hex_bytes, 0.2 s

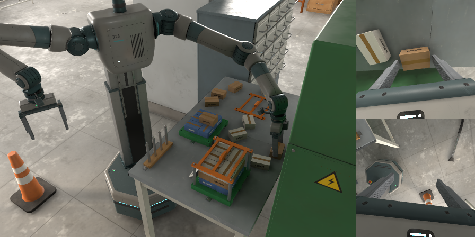R -581 787 969, 0 100 0, -90 0 -43, 128. L 448 1028 1078, 14 99 -7, 45 0 89, 100. Base. Camera 1070, -3 61 79, 100 4 0

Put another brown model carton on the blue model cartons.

80080080080080080000080E80084C800800800389800800800
